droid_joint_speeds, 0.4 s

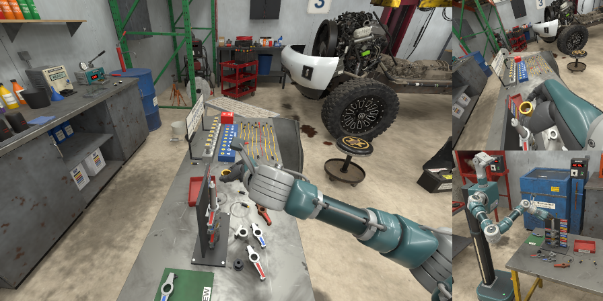R joints 67 42 -67 119 28 -71 123, 594 -4 1130, 40 66 -64, 86 -51 1, 14, tips 16 27 124, 16 67 125, 7 45 62, -10 43 56, -22 42 51. Torso joints 766. Base. Camera 143 -3 1508, 84 0 -55, 0 -100 0

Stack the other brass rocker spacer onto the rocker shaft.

[0.00, -0.10, -0.03, -0.04, -0.07, -0.06, 0.01, 1.00, 0.000, 0.000, 0.000, 0.000, 0.000, 0.000, 0.000, 0.000, 0.000, 0.000, 0.000, 0.000, 0.000, 0.000, 0.000, 0.000, 0.000, 0.000, 0.000]
